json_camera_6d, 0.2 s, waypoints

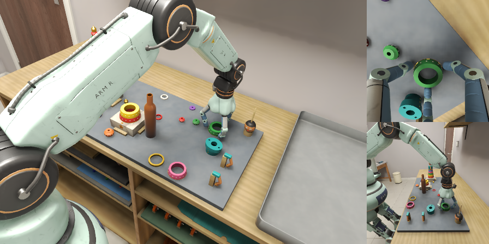R 127 17 957, -6 74 67, 94 26 -21, 70, tips 0 -43 147, 37 22 146, -37 21 146. Base. Camera 678, 7 -74 -67
{"arm": {"position": [0.127, 0.017, 0.957], "rotation": [0.329, -0.617, 0.715, 0.942, 0.265, -0.205], "gripper": 0.070, "thumb": [0.000, -0.043, 0.147], "index": [0.037, 0.022, 0.146], "middle": [-0.037, 0.021, 0.146]}, "base": [0.000, 0.000, 0.000]}

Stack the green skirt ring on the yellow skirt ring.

{"arm": {"position": [0.127, 0.017, 0.957], "rotation": [0.329, -0.617, 0.715, 0.942, 0.265, -0.205], "gripper": 0.048, "thumb": [0.000, -0.035, 0.146], "index": [0.028, 0.017, 0.145], "middle": [-0.028, 0.016, 0.145]}, "base": [0.000, 0.000, 0.000]}
